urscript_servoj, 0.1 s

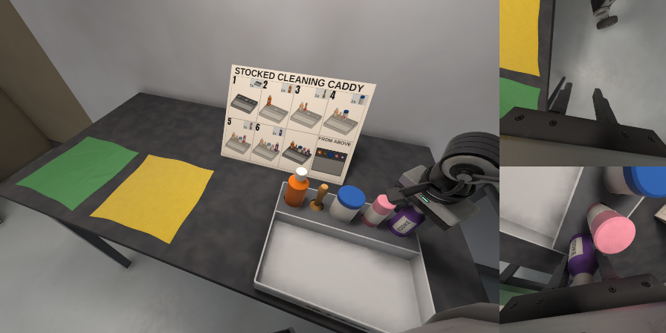R joints 88 98 -110 131 -114 78 -63, 270 -418 97, 3 -18 -98, 98 18 0, 45. L joints 120 96 -110 128 -86 100 -87, 291 380 223, 0 0 -100, -87 50 0, 40. Torso joints 440. Base. Camera 118 -15 513, 67 -13 -73, -19 -98 0
servoj([1.5377, 1.7149, -1.9150, 2.2834, -1.9961, 1.3665, -1.1027]) # right
rq_move(152) # right
servoj([2.1014, 1.6755, -1.9240, 2.2417, -1.5009, 1.7371, -1.5139]) # left
rq_move(163) # left
set_torso([0.440])
set_base([0.000, 0.000, 0.0000])

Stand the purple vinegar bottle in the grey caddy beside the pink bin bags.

servoj([1.5331, 1.7119, -1.9180, 2.2815, -2.0011, 1.3601, -1.0989]) # right
rq_move(166) # right
set_base([0.000, 0.000, -0.0001])
